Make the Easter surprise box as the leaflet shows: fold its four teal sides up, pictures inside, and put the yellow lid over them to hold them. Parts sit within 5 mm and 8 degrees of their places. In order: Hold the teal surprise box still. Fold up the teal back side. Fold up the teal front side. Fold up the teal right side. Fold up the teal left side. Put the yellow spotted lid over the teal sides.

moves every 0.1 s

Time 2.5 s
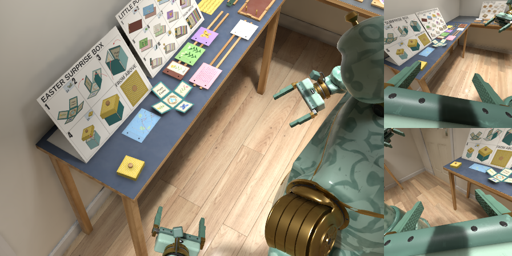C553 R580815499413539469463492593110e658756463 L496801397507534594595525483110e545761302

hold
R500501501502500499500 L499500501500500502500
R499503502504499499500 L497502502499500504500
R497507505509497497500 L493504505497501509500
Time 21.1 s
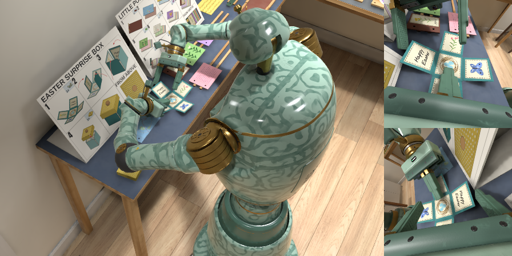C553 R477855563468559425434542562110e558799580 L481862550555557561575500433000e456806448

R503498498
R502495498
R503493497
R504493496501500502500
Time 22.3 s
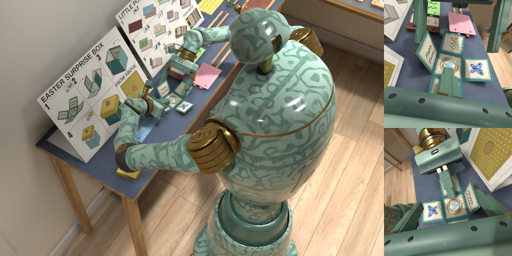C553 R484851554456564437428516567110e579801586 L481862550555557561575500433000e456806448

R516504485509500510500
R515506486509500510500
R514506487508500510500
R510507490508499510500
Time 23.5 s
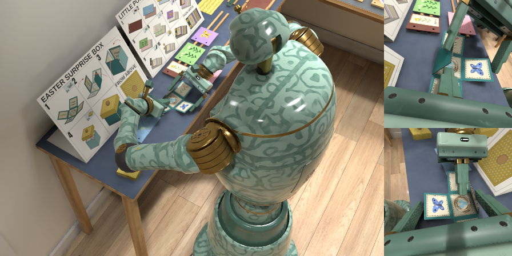C553 R491857547434561456430471565110e596804584 L481862550555557561575500433000e456806448

R498497502500500499500
R498495502499500498500
R497494502498500497500
R497495503496500496500
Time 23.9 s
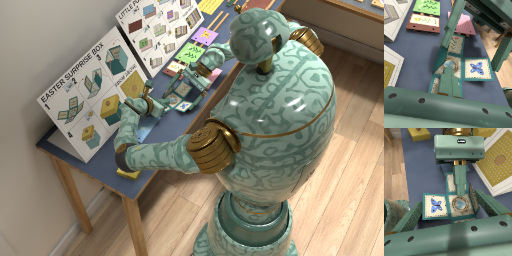C553 R491855548436562455429474565110e595804585 L481862550555557561575500433000e456806448

R496495504494500495500
R494495506493500493500
R493497506493500492500
R492499507494500493500
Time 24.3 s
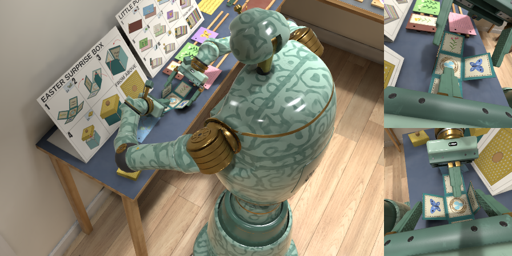C553 R488854550442564449427487567110e590802586 L481862550555557561575500433000e456806448

R491500508494500493493
R491500510494500494500
R491501510495500495477
R494501507
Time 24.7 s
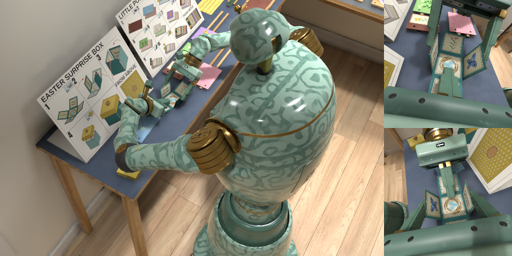C553 R485854554447564444427499568080e584802586 L481862550555557561575500433000e456806448

R496500502499500500490
R498500500499500501490
R499500499499500501490
R499500499499500501490
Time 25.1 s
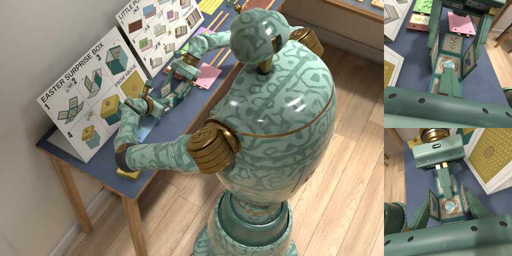C553 R483854555447563443426500568062e583803585 L481862550555557561575500433000e456806448

R499499499499500501490
R500499500499500501490
R500500500500500500490
R500500500500500500490
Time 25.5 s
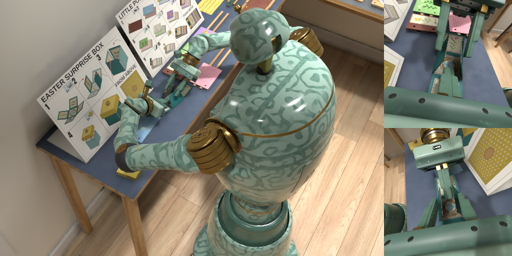C553 R483854554447561442426500568042e583803585 L481862550555557561575500433000e456806448

R500500499500500500490
R500500499500500500490
R500500500500500500493
hold
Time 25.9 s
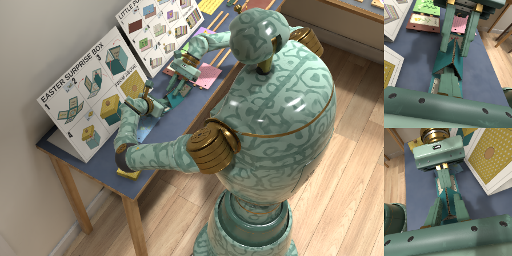C553 R483854554447562442426501568026e583803585 L481862550555557561575500433000e456806448

R500499500500500500497
hold
hold
hold
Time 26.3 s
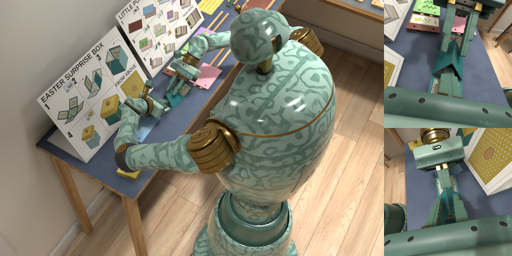C553 R483854554447562442426501568023e583803585 L481862550555557561575500433000e456806448

R501500500500500500525
R501500501501500500500
R502500501502500499540
R502500502502500498536
